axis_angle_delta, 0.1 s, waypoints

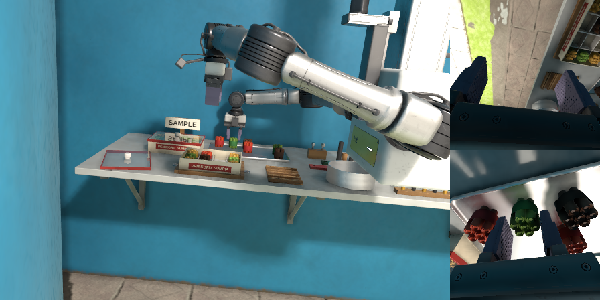R 445 -659 57, 0 0 -100, -100 1 0, 40. L 513 -71 286, 0 0 -100, 0 -100 0, 94. Base. Camera 443 997 407, 2 -97 -24, -100 -4 8

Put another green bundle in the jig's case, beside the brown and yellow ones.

right position: 0.0 0.0 1.2; rotation: 0.02 -0.91 -0.41 0.5; gripper: 3.6
base: 0.0 0.0 0.0
